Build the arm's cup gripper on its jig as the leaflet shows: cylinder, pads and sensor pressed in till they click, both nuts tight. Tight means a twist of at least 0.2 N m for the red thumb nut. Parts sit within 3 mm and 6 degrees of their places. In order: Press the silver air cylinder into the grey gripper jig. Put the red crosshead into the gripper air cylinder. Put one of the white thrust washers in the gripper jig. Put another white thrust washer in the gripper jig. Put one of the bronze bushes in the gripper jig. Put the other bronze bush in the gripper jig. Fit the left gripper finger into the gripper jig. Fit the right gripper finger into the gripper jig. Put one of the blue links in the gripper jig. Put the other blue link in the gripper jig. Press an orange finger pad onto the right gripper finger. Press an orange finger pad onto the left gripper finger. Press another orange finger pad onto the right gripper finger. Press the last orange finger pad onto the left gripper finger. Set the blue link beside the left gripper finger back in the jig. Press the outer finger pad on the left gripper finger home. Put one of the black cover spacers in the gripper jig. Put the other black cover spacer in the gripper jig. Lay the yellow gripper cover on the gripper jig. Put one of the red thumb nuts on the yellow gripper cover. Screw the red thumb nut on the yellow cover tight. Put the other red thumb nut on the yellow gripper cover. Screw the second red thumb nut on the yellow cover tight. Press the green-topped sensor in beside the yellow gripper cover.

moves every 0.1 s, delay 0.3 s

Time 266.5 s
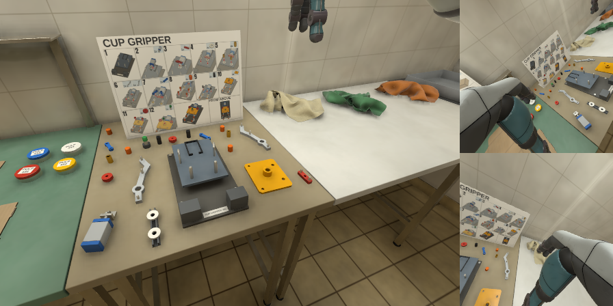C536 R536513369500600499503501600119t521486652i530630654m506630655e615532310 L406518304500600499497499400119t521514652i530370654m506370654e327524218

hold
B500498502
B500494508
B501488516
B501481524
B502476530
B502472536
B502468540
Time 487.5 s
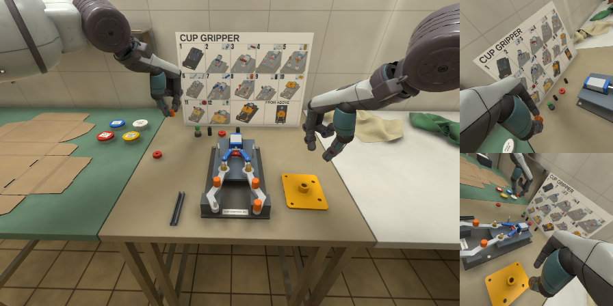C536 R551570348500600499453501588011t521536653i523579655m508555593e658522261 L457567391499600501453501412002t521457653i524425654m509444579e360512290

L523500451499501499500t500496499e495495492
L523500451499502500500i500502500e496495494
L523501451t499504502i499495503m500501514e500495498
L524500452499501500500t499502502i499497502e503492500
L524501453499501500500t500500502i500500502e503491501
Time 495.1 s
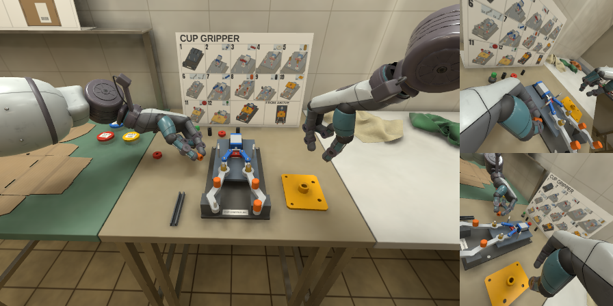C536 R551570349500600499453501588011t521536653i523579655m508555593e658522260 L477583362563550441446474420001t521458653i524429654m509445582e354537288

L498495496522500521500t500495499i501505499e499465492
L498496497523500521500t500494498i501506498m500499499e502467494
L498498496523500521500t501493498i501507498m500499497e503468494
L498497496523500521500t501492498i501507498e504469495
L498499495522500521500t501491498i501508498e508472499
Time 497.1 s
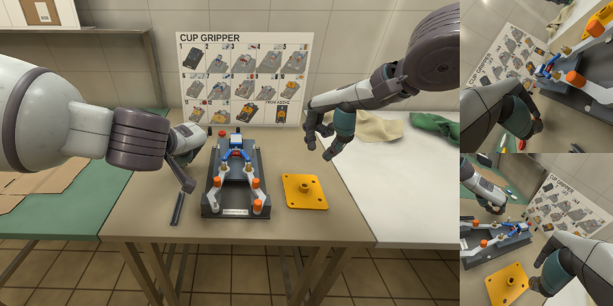C536 R551570349500600499453501588011t521536653i523579655m508555593e658522261 L470589362474588539448521417000t521457653i525430654m509444579e364506293

L499508500499500496500
L499508500
L500505500
Lt501496499i500506498
Lt502495499i500507498m500500499
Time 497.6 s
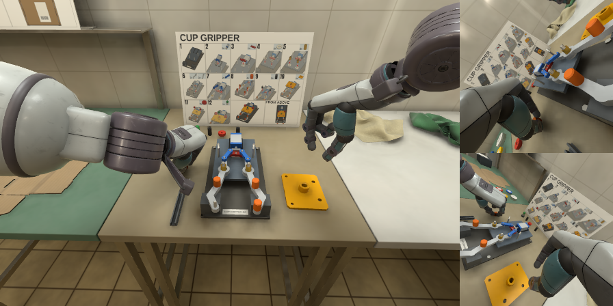C536 R551570348500600499453501588011t521536653i523579655m508555593e658522260 L470592362477590538449522417000t522457653i525429655m509445582e363509292

Lt503494499i501508498m500499498
Lt502495499i501507498
Lt501498499i501502499m500500501
Lt500501500i500499500
hold
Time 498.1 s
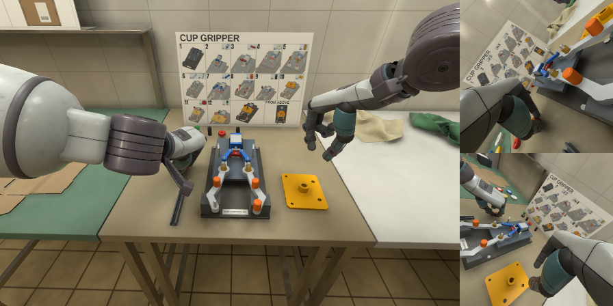C536 R551570349500600499453501588011t521536653i523579655m508555593e658522261 L470592362477590537449522417000t520456653i524429655m509445581e362509292

Lt500502500i499499500
hold
Lt500505500i499497499
Lt501509501i499493499m500500503
Lt502511502i499492500m500502505
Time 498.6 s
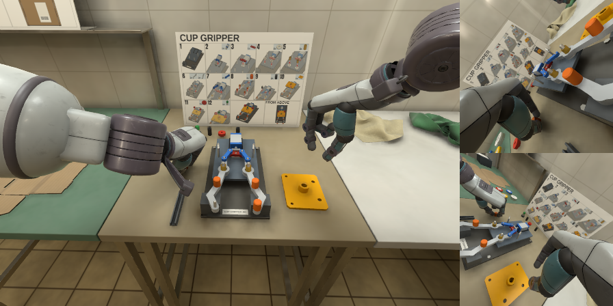C536 R551570349500600499453501588011t521536653i523579655m508555593e658522261 L470593362477590537449522417000t520456652i524427655m509445582e362509292

Lt502512502i499495501m500500504
Lt503512502m500500503
Lt503512502m500500503
Lt504511502m500500503
Lt504511502m500500503
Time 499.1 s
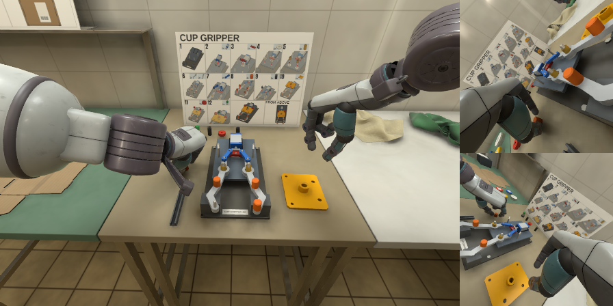C536 R551570349500600499453501588011t521536653i523579655m508555593e658522261 L470592362477590538449522417007t520460652i523419655m509446586e362509292

Lm500500503
Lt504511503
L498501501496500498500t505511503m499500502
L496497502492499495500
L493491505487498492500
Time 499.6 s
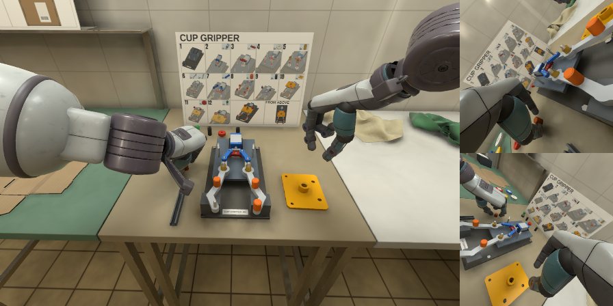C536 R551570349500600499453501588011t521536653i523579655m508555593e658522261 L470592362477590538449522417011t520464652i523419655m509446591e362509292

L491485507483498490500t503507501i500499500
L491480508482498489500t499498499
L493481507483498489500t497493499e493495489
L495485506487499491500t497492499e495499493
L496491505491499493500t498495499
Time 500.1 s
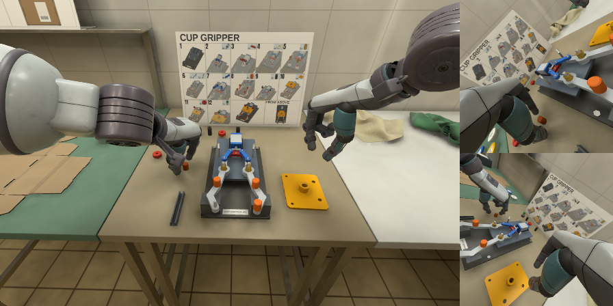C536 R551570348500600499453501588011t521536653i523579655m508555593e658522260 L468589363486597520453511413021t525474655i523419655m508446592e359505287

L498495503
L499498501498500499500
hold
hold
L503507498
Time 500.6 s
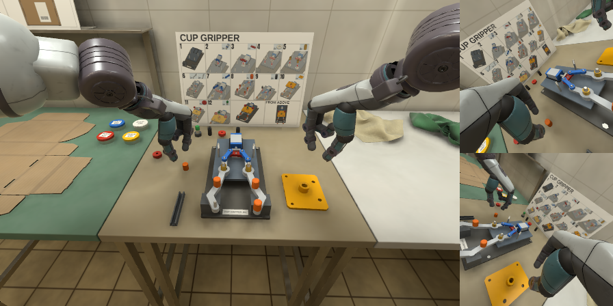C536 R551570349500600499453501588011t521536653i523579655m508555593e658522260 L466583365499600500455499410014t522466653i523418655m508446593e357504283

L505514497
L506519497501500500500
L506520498
L504517498
L501513499
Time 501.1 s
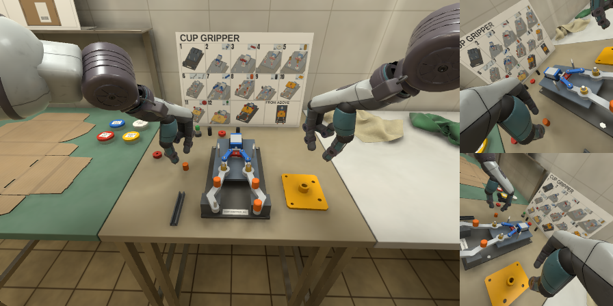C536 R551570349500600499453501588011t521536653i523579655m508555593e658522261 L467585364499600499455499411014t522466653i523418655m508446593e357504284

hold
L500503500
L500500500
Lt500497500i501505500
Lt500495500i501506500
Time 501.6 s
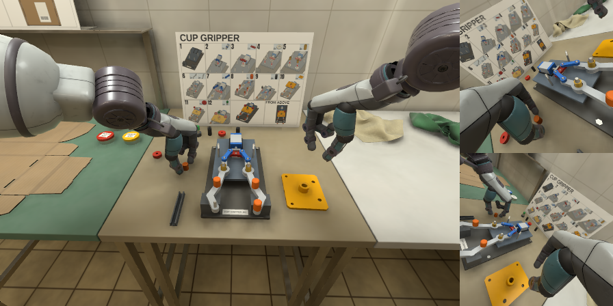C536 R551570349500600499453501588011t521536653i523579655m508555593e658522260 L468593363499600500455500411014t522466653i523418655m508446593e359507287

Li501507500
Lt499495500i500506500
Lt499495500i500506500
Lt500495500i501507500
Lt501498499i501504499
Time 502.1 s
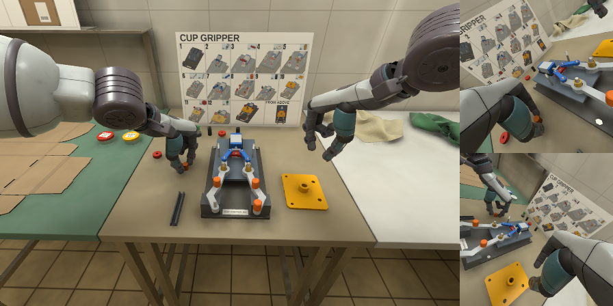C536 R551570349500600499453501588011t521536653i523579655m508555593e658522261 L468593363499600500455500411006t522462653i524425655m508446593e358507287

Lt501494498i501507497m501500498
Lt501491497i501509496m501501496
Lt501490497
Lt502490497i502510497m500500496
Lm500500496
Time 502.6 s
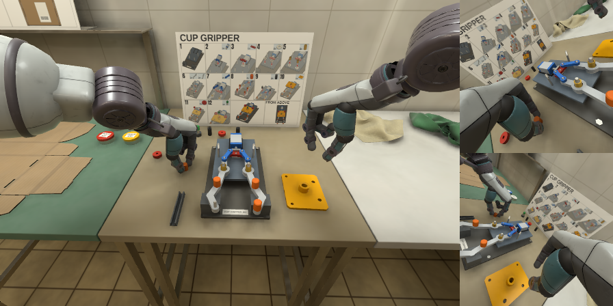C536 R551570349500600499453501588011t521536653i523579655m508555593e658522261 L468593363499600500455500411002t521460653i524429655m509446591e358507287

Lm500500496
Li501510497m500500496
hold
L500499500m500500496
L500496500
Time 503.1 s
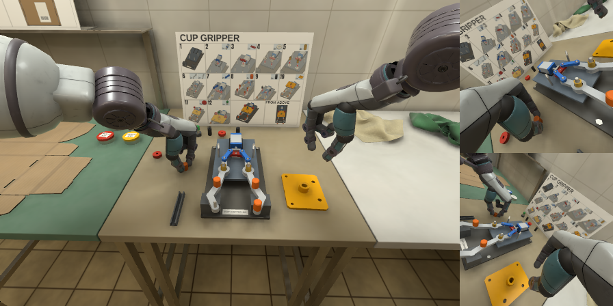C536 R551570349500600499453501588011t521536653i523579655m508555593e658522261 L468593363499600500455500411001t520459653i525429655m509447585e358507287

L500492500
L500489500t503491498m500499498
L500486500e498498497
L500482500
L501474497m500499499
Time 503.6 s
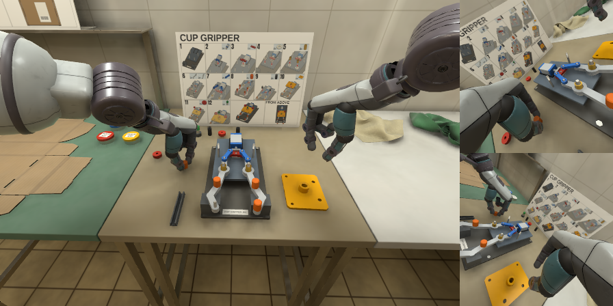C536 R551570349500600499453501588011t521536653i523579655m508555593e658522260 L468591363499600500455500411001t521459653i524429655m509446580e358506286

L505463491
L511464479500501500500
L518474466500502500500e500487493
L522487458500503501500e501492497
L524495455499503500500
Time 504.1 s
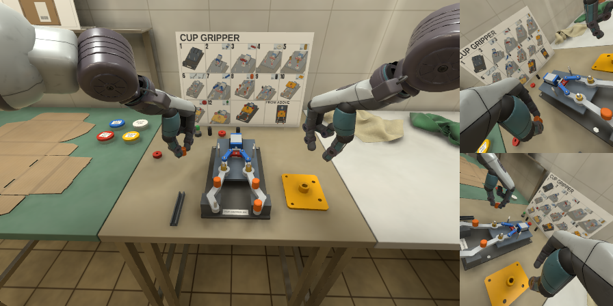C536 R551570348500600499453501588011t521536653i523579655m508555593e658522260 L470576361500600500455500411002t521459653i524429655m509445578e358501283

L525500453499503500500
L525500453499503500500
L525500454499503500500e511489506
L524501456e512489508
L518505466499502500500e511492508
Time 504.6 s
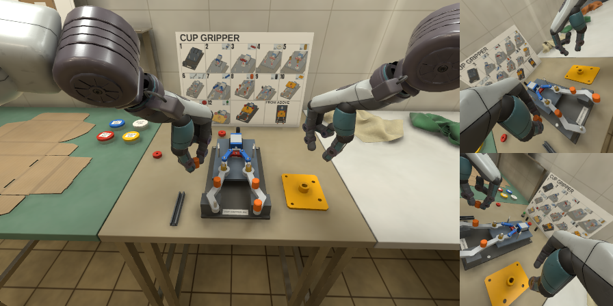C536 R551570348500600499453501588011t521536653i523579655m508555593e658522260 L482571337500600500451500413002t522459653i524429655m509444578e359495281

L510511481e507500508
L504512492
hold
L500501500
hold
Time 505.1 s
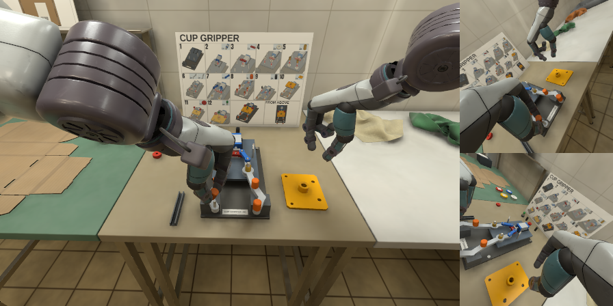C536 R551570349500600499453501588011t521536653i523579655m508555593e658522261 L491574320499600500448500415002t522459653i524429655m509444578e365491285

hold
hold
hold
hold
hold
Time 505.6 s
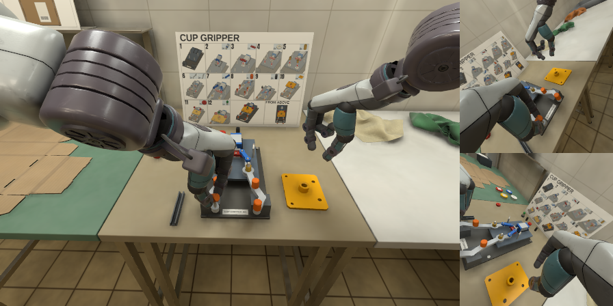C536 R551570348500600499453501588011t521536653i523579655m508555593e658522261 L491575320500600500448499415002t522459653i524429655m509444578e365491286

L500497500
L500494500
L500491500
L499490501
L494493508498501496500
L487497518494503491500
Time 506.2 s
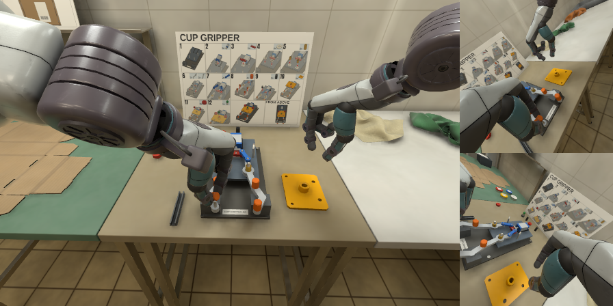C536 R551570348500600499453501588011t521536653i523579655m508555593e658522260 L491573320500600500448500415002t522459653i524429655m509444578e365490285

L477501531489504484500
L470502541486505479500e460549474
L467502545485506477500e467552479
L468502545485506477500e477548487
L470503545484505478500t500490498e487544497
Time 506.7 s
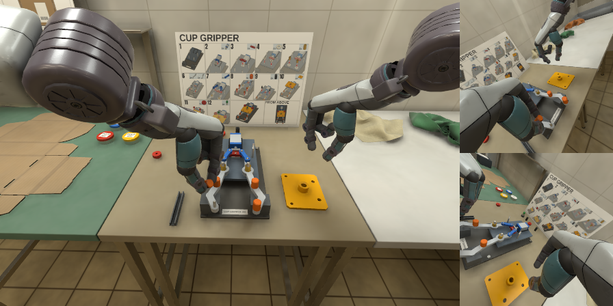C536 R551570349500600499453501588011t521536653i523579655m508555593e658522261 L486571327511599491444499417002t522459653i524429655m509444578e355498278

L471503545484505479500e495542506
L471508544484506479500e502542513
L471518543484506479500e509542521
L476531535485504482500e512539522
L486543522490502489500e510534516
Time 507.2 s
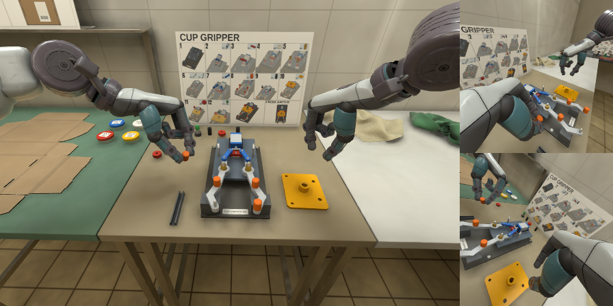C536 R551569348500600499453501588011t521536653i523579655m508555593e658522260 L472571349545581461436499423002t521459653i524429655m509444578e345522274

L495542510496501495500e507525510
L499533502
L500520500
L501508500
hold
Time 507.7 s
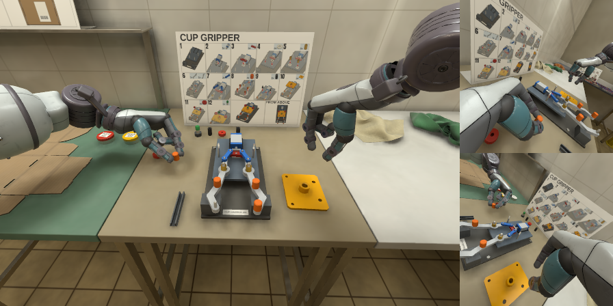C537 R551570348500600499453501588011t521536653i523579655m508555593e658522260 L462587363559557444431501428002t521459653i524429655m509444578e350540282

hold
hold
L500504500498500500500
L500507501497500499500
L500509501
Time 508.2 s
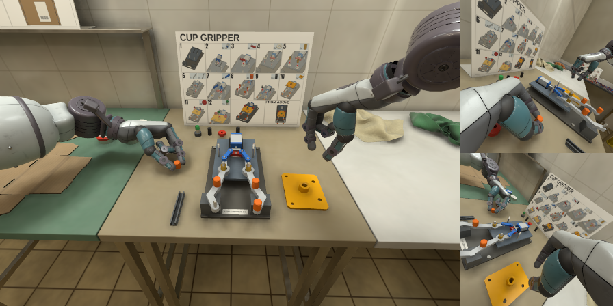C536 R551570348500600499453501588011t521536653i523579655m508555593e658522260 L462592363560557444431501428002t521459653i524429655m509444578e350542283

L500507501499500499500
L500504500
hold
hold
Lt500493498i501507498
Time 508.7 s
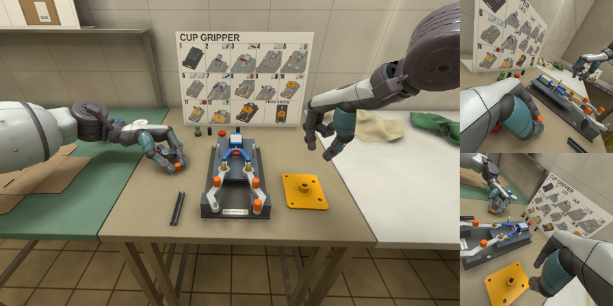C536 R551570348500600499453501588011t521536653i523579655m508555593e658522261 L462595363560555442431500428002t522459654i524429655m509444578e351544284

Lt500498499i500502499
Lt499500500i500499500
Lt499501500
Lt499501500
Lt499502500i500500499
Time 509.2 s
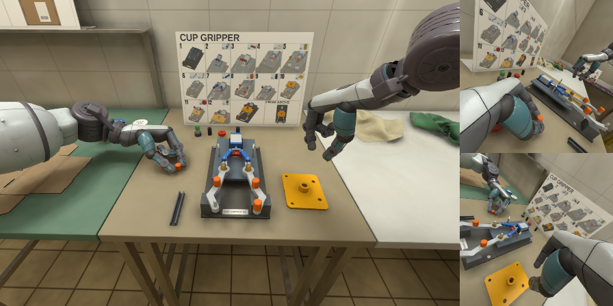C536 R551570348500600499453501588011t521536653i523579655m508555593e658522261 L462595363560555442431499428002t523459653i524428655m509444578e351544284

Lt499504500i500498499
Lt498508500i499492499m500501503
Lt498508500i499492500m500501505
Lt497507500i499496500m500503507
Lm500500508
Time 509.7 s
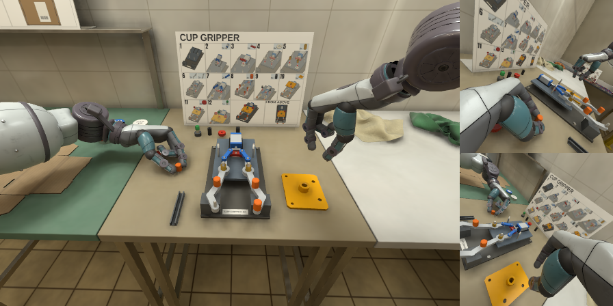C536 R551570348500600499453501588011t521536653i523579655m508555593e658522260 L462595363560555442431500428005t524461653i524425654m509445578e351544284

Lt496504500
Lt496503500m500500504
Lt495502500m499500503
Lm499500503
Lt495501501
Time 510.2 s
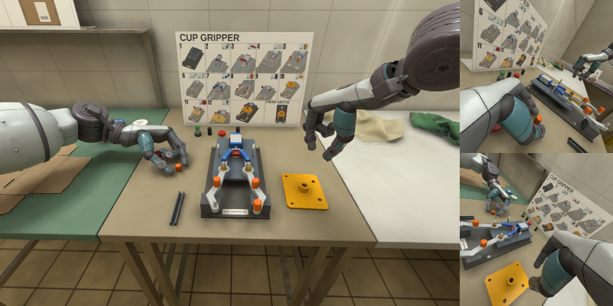C536 R551570348500600499453501588011t521536653i523579655m508555593e658522261 L462595363560555442431499428014t523467653i523419654m509446589e351544284

Lm500499502
hold
Lt495501500
hold
Lt494501500
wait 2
L500500499504500504500
L500496499507500508500t494500499
L500491499512500512500
L501487499517499517500
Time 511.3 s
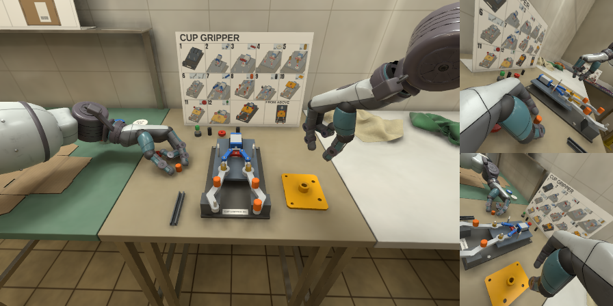C536 R551570348500600499453501588011t521536653i523579655m508555593e658522261 L462595363560555442431499428013t522466654i523420654m508445593e351543284

L502484498520499520500t499500500
L502482497521499522500t504501500i500498500
L502483496521499523500e501461494
L502484497520499523500t504500500e503462495
L502486497519499521500e506463497
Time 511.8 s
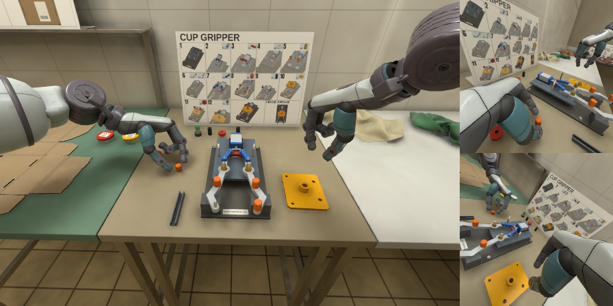C536 R551570348500600499453501588011t521536653i523579655m508555593e658522260 L462591363544580458432499427013t517466653i523420654m508445593e349531281

L502488497517499519500e507470499
L502491498513500515500e507477501
L501494499509500510500e506486502
L500497500504500505500e503493501
L500500500501500502500
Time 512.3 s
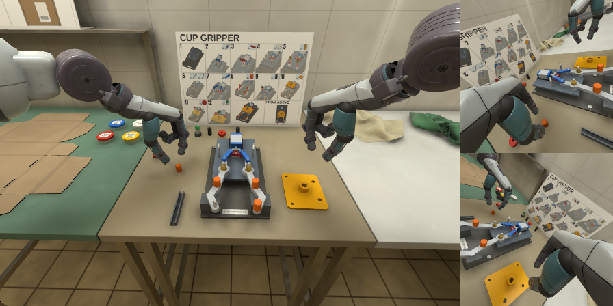C536 R551570349500600499453501588011t521536653i523579655m508555593e658522261 L461584363509599491433499425014t521466653i523418654m508445593e350512279

hold
L500500500
L500501500
L503507498
L505514497
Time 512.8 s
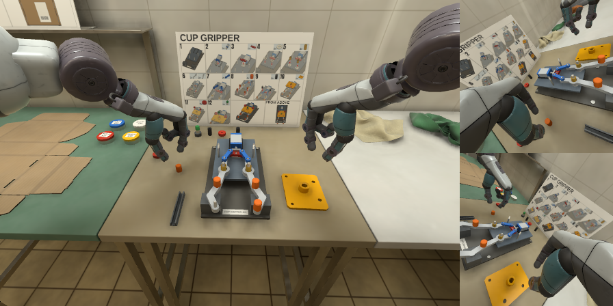C536 R551570348500600499453501588011t521536653i523579655m508555593e658522260 L461582363499600499433499425014t522466653i523418654m508445593e352508279

L506518496
L505519497
L503518498
L501514499
L500507500
